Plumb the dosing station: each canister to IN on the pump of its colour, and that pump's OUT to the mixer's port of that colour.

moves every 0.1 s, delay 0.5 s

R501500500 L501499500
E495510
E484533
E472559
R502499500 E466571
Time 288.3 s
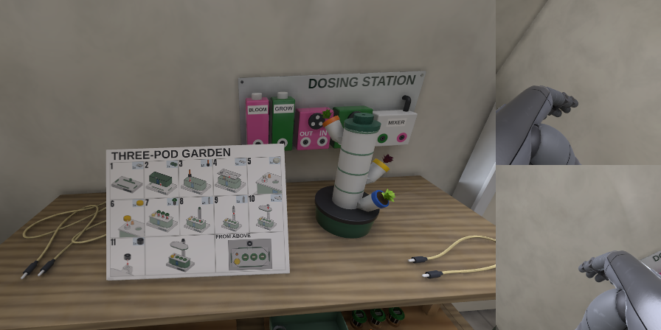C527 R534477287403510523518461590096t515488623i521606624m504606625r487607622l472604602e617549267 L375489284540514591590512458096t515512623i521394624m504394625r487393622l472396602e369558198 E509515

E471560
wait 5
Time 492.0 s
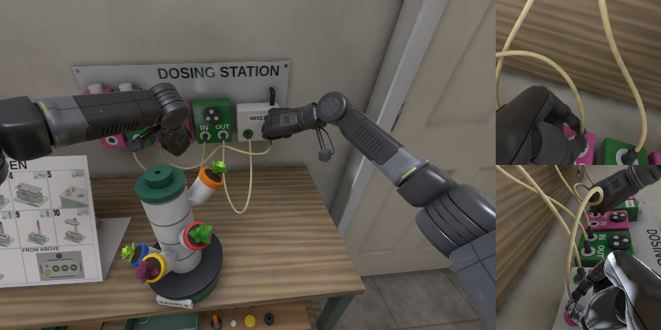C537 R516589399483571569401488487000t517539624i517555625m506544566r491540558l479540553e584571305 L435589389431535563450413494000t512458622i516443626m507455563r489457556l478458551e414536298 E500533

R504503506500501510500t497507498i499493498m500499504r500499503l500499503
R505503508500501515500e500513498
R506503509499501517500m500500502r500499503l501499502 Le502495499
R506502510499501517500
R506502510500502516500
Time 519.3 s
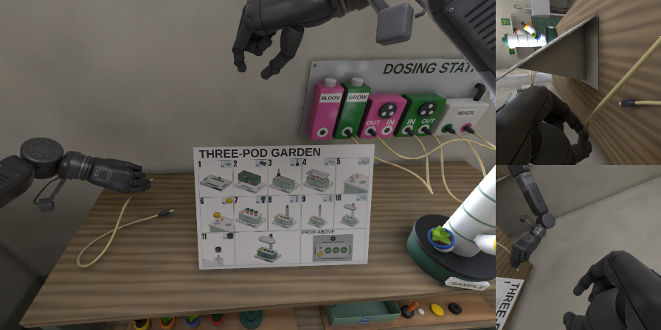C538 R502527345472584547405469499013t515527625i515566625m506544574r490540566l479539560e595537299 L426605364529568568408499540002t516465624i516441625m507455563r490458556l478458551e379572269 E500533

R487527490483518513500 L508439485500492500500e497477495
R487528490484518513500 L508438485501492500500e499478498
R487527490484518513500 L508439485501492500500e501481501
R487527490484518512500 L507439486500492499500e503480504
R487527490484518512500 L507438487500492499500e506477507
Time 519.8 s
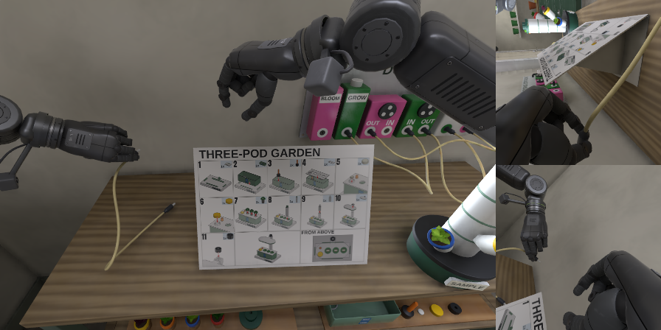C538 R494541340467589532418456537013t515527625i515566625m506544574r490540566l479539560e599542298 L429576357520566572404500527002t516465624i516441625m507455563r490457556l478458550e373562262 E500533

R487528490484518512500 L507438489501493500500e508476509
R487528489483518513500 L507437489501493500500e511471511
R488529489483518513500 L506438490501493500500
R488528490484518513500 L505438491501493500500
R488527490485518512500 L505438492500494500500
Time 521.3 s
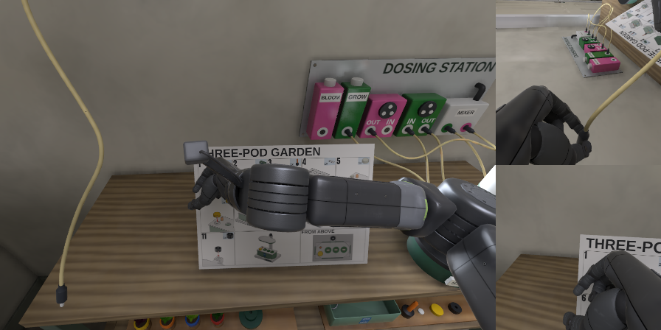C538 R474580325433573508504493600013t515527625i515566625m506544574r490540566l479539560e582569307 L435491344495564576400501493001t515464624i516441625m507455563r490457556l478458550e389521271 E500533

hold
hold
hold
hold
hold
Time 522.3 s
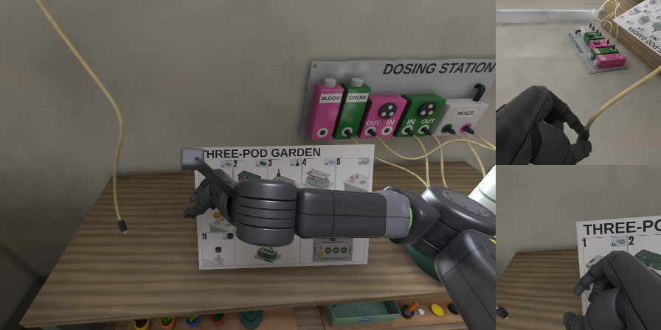C538 R473584325430571508512500599013t515527625i515566625m506544574r490540566l479539560e578573307 L435483344493564576400500491002t516464624i516440625m507455563r490457556l478458550e395513272 E500533

hold
hold
Lt501488496
hold
hold
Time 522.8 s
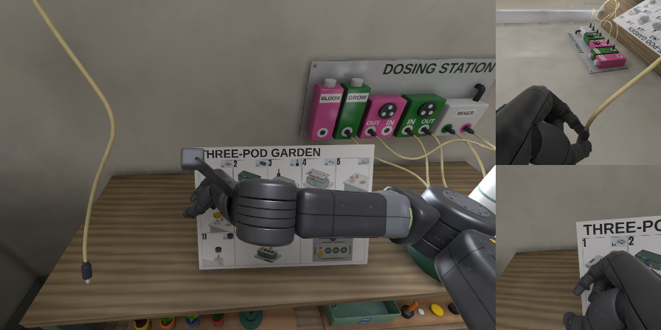C538 R473584325430571508512500599013t515527625i515566625m506544574r490540566l479539560e578573307 L435483344493564576400500491002t516464624i516440625m507455563r490457556l478458550e395513272 E500533

hold
hold
hold
hold
hold
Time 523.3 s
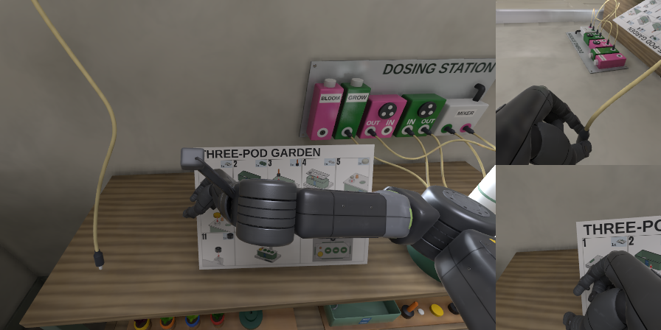C538 R473584325430571508512500599013t515527625i515566625m506544574r490540566l479539560e578573307 L435483344493564576400500491002t515464624i516440625m507455563r490457556l478458550e395513272 E500533

hold
hold
hold
hold
hold
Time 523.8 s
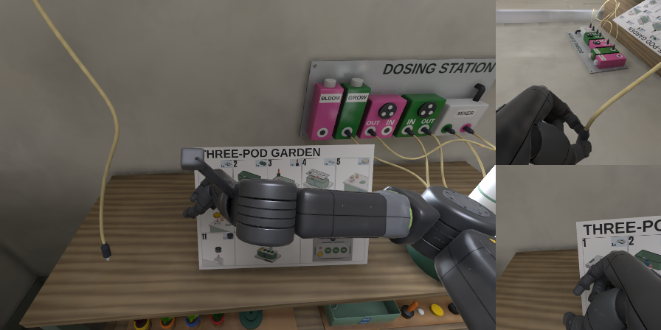C538 R473584325430571508512500599013t515527625i515566625m506544574r490540566l479539560e578573307 L435483344493564576400500491002t515464624i516440625m507455563r490457556l478458550e395513272 E500533

hold
hold
hold
hold
hold
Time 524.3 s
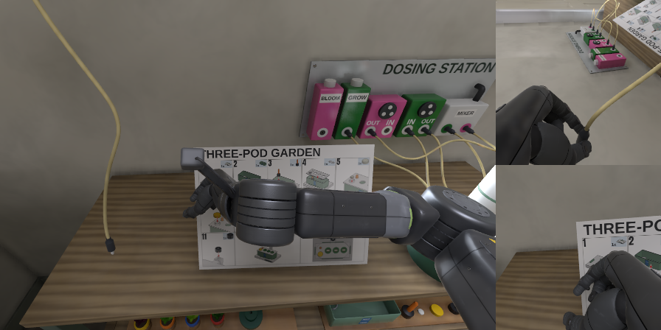C538 R473584325430571508512500599013t515527625i515566625m506544574r490540566l479539560e578573307 L435483344493564576400500491002t515464624i516440625m507455563r490457556l478458550e395513272 E500533

hold
hold
hold
hold
hold
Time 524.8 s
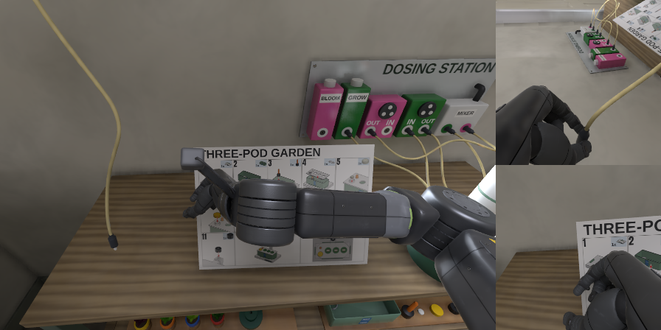C538 R473584325430571508512500599013t515527625i515566625m506544574r490540566l479539560e578573307 L435483344493564576400500491002t515464624i516440625m507455563r490457556l478458550e395513272 E500533

hold
Lt500488496
hold
hold
hold
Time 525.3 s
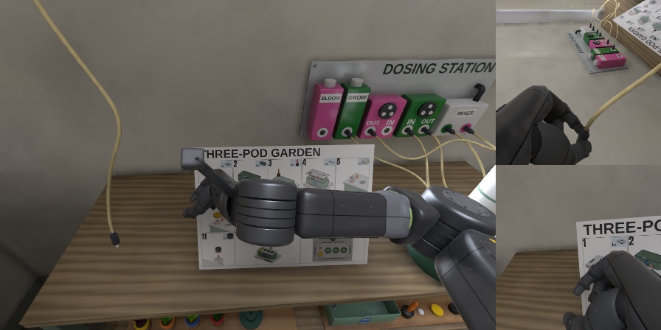C538 R473584325430571508512500599013t515527625i515566625m506544574r490540566l479539560e578573307 L435483344493564576400500491002t515464624i516440625m507455563r490457556l478458550e395513272 E500533

hold
hold
hold
hold
hold
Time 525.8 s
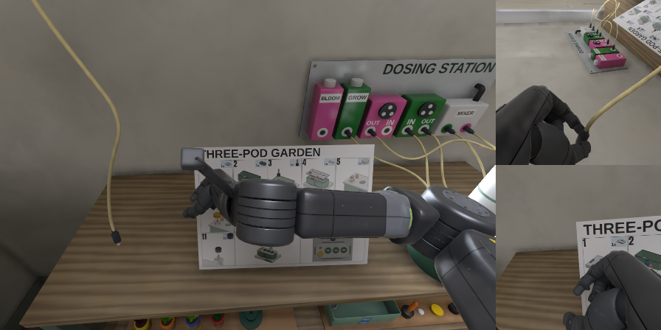C538 R473584325430571508512500599013t515527625i515566625m506544574r490540566l479539560e578573307 L435483344493564576400500491002t514464624i516440625m507455563r490457556l478458550e395513272 E500533

hold
hold
hold
hold
hold
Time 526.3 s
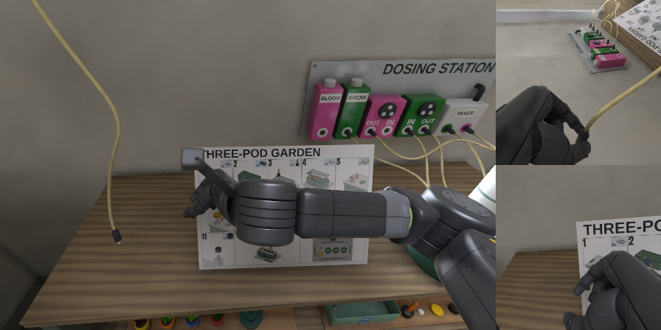C538 R473584325430571508512500599013t515527625i515566625m506544574r490540566l479539560e578573307 L435483344493564576400500491002t514464624i516440625m507455563r490457556l478458550e395513272 E500533

hold
hold
hold
R491503498500498501500t501498500i500502500
R480508496500497502500t501497500i500503500
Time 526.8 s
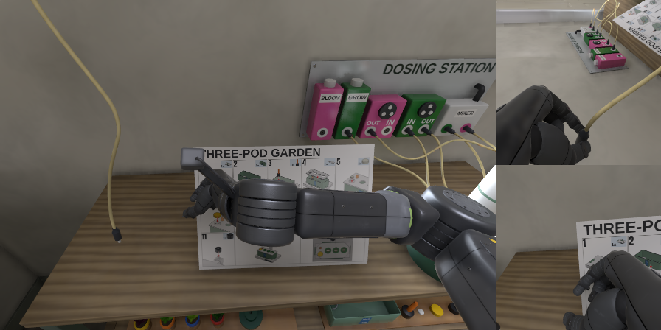C538 R473584325430571508512500599013t515527625i515566625m506544574r490540566l479539560e578573307 L435483344493564576400500491002t514464624i516440625m507455563r490457556l478458550e395513272 E500533

R467514494499495503500
R461517494499494504500t500498500e473515502
R456519493499492505500e470516501
R454520493500492505500e469516499
R454519493500493505500e467516498
R458516494500495504500e467513497 Lt502488496
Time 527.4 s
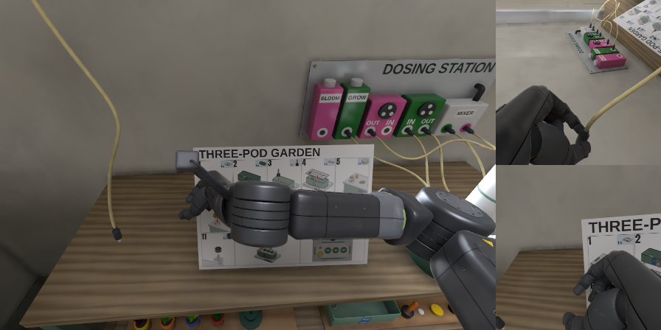C538 R467586324429570506509500600016t515525625i515568625m506544574r490540566l479539560e573576307 L435483344493564576400500491002t514464624i516440625m507455563r490457556l478458550e395513272 E500533

R465513495499497503500e471510497
R472508497500498502500e475505497
R481505498e482499499
R487503498e486495501
R493500499e492495501
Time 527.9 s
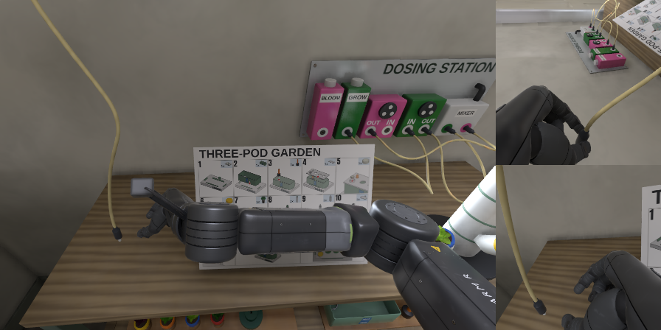C538 R447595320424565497497502600017t515524625i515569625m506544574r490540566l479539560e561582307 L435483344493564576400500491002t514464624i516440625m507455563r490457556l478458550e395513271 E500533

R498499499
hold
hold
hold
R502499501501500500500t500506500i500495500e500496501
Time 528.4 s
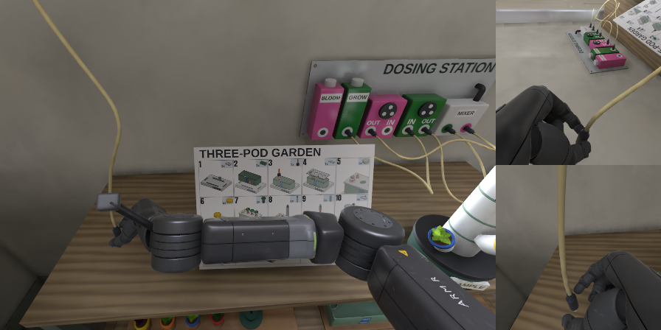C538 R433600319422563494494502600018t515524625i515569625m506544574r490540566l479539560e549583306 L435482344493564576400500491002t515464624i516440625m507455563r490457556l478458550e395513272 E500533

R502499502e501494502
R502499502501501501500t500506500i500495500e501494502
Rt500505500i500495500e500498501
Rt500504500i500495500
Rt499505500i500495500
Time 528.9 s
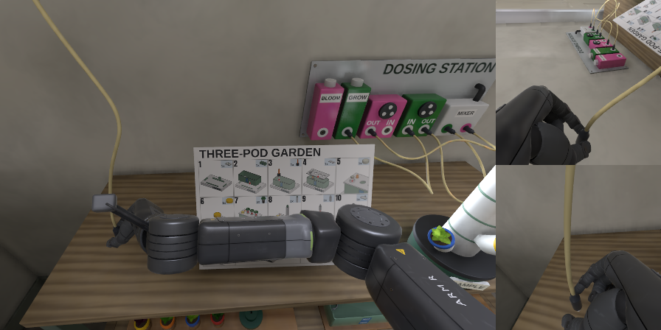C538 R433600319422563494494502600017t515524625i515569625m506544574r490540566l479539560e549583306 L435483344493564576400500491002t515464624i516440625m507455563r490457556l478458550e395513272 E500533

Rt499505500i500494500
Rt500501500i500498500
Rt502510496i502489496m500500499r500500499l500500499
R501497499t503521492i504479491m500500497r500500497l500500497 L502499499
R503490499502499499500t503528487i505473487l501500497e501487504 L503500501500500501500
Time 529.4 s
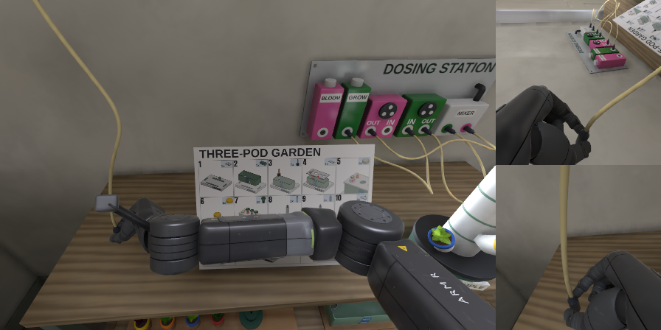C538 R433600319422562495495501600005t515533625i516561626m506544574r490540566l479539560e550582306 L435483344493564576400500491002t515464624i516440625m507455563r490457556l478458550e395513272 E500533

R505481500503498497500t503527488m500500497r500500497e503477507 L503501503500500503500
R512470502508496494500t503527488m500500497r500500497l501501497e508467509 L504502505501500503500
R519462505512493490500i504473487m500500497e514460508 L504502505501500504500
R525456507516491486500t504526489m500500497r500500497e519451507 L505503506501500504500
R528452507517489485500m500500497r500500497l500500498e521446504 L505503506501500505500
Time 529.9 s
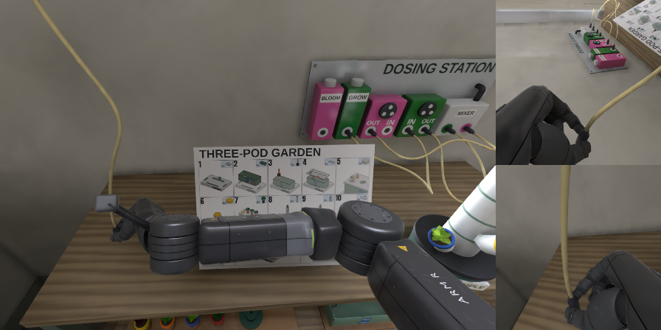C538 R433600319422562495495501600001t515535624i516558625m506544572r490540564l478539558e550580307 L435483344493564576400500491002t515464624i516440625m507455563r490457556l478458550e396513272 E500533

R528451506518489484500e522447501 L506505508501499505500
R528450507518489484500m500500497r500501497l500500498e522449497 L506505509501499506500
R528451507518489484500e522450493 L507506511501500507500
R529451509518489485500t505527488m500500497l500501498e524454490 L507506513501500508500
R528452510518489485500e522462489 L509507514501500508500
